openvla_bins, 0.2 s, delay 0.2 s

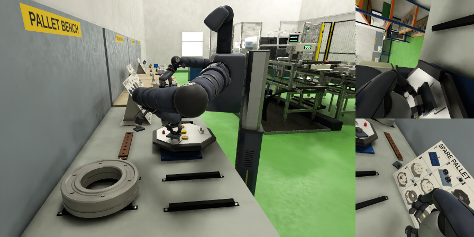R -80 -199 1487, 1 95 32, -75 22 -62, 22, tips 15 28 124, 24 65 125, 7 65 125, -10 40 66, -21 39 60. L -13 54 934, 16 62 77, -96 -8 27, 5, tips 16 -34 123, 16 -62 125, 7 -45 63, -10 -43 56, -22 -42 51. Base. Camera 463, 0 -95 -32

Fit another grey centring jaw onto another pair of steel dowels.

128 128 128 128 128 128 60 128 128 128 128 128 128 128 128 128 128 128 128 128 128 128 128 132 129 128 128 128 0 127 129 129 128 128 128 128 128 128 128 128 128 128 128 128 128 128 128
